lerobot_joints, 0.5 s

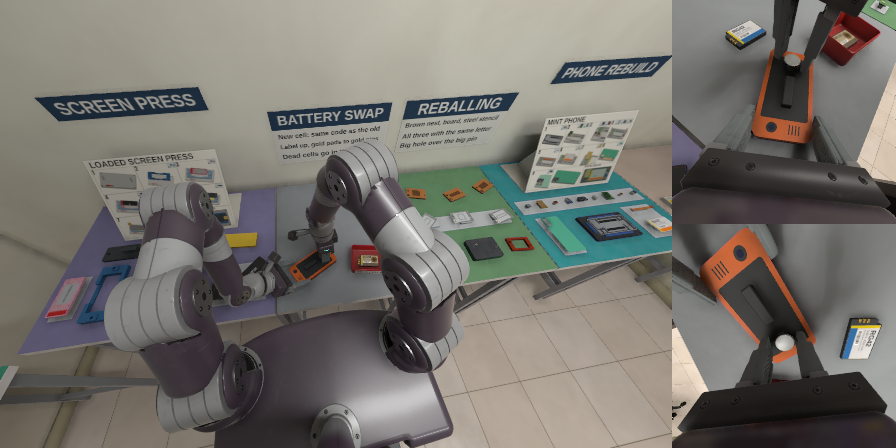R joints -23 23 31 103 0 22 108, 386 -53 41, 1 0 -100, 100 9 1, 35. L joints 2 33 41 123 -54 -59 161, 339 42 22, 35 -69 -64, -89 -45 0, 77. Torso joints 688. Base. Camera 13 -15 734, 57 -13 -81, -21 -98 0
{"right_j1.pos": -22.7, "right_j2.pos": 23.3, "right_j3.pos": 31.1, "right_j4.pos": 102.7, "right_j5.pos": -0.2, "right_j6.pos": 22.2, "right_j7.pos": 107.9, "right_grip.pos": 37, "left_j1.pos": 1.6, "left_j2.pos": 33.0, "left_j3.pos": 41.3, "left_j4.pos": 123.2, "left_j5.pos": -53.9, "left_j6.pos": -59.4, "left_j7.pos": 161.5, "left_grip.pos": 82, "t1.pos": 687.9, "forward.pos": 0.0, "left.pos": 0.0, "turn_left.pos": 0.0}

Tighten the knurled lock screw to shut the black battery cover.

{"right_j1.pos": -22.7, "right_j2.pos": 22.4, "right_j3.pos": 31.1, "right_j4.pos": 103.1, "right_j5.pos": -0.1, "right_j6.pos": 22.5, "right_j7.pos": 51.1, "right_grip.pos": 37, "left_j1.pos": 1.4, "left_j2.pos": 32.9, "left_j3.pos": 41.4, "left_j4.pos": 123.3, "left_j5.pos": -53.5, "left_j6.pos": -59.5, "left_j7.pos": 161.3, "left_grip.pos": 71, "t1.pos": 687.9, "forward.pos": -0.1, "left.pos": 0.1, "turn_left.pos": 0.0}
